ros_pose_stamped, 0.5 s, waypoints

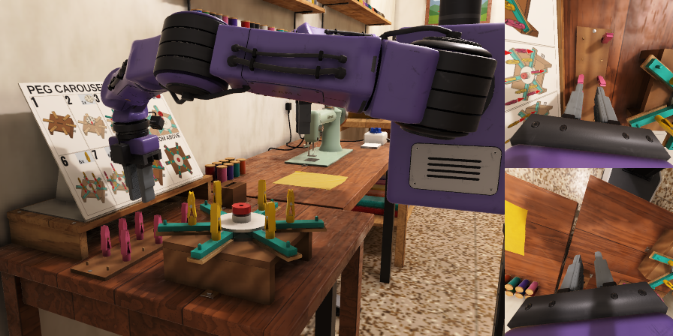R 380 -261 216, 0 0 -100, -45 89 0, 24. L 615 89 110, -3 -11 -99, -99 17 1, 24. Base. Camera 69 793 346, 38 -90 -21, -92 -39 -1
right_pose: {position: {x: 0.3797, y: -0.2609, z: 0.2162}, orientation: {x: -0.233, y: 0.973, z: 0.000, w: 0.000}}
right_gripper: {position: 0.0240}
left_pose: {position: {x: 0.6154, y: 0.0886, z: 0.1103}, orientation: {x: 0.645, y: -0.762, z: 0.031, w: 0.046}}
left_gripper: {position: 0.0240}
base: {forward: 0.0000, left: 0.0000, turn_left: 0.000}

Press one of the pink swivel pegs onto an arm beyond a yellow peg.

right_pose: {position: {x: 0.3797, y: -0.2610, z: 0.2161}, orientation: {x: -0.233, y: 0.973, z: 0.000, w: 0.000}}
left_pose: {position: {x: 0.6323, y: 0.0813, z: 0.0866}, orientation: {x: 0.683, y: -0.728, z: 0.039, w: 0.046}}
base: {forward: 0.0000, left: -0.0001, turn_left: 0.000}
